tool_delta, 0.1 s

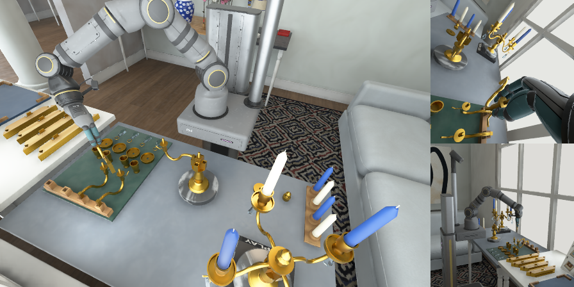R -331 438 434, 4 99 -10, 61 -10 -79, 9, tips 10 27 105, 20 48 105, 6 49 106. Base. Camera 656, 5 70 71, 100 -7 0

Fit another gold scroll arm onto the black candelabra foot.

R511524486498502475491t501510498i498493498m500493497 B500500500
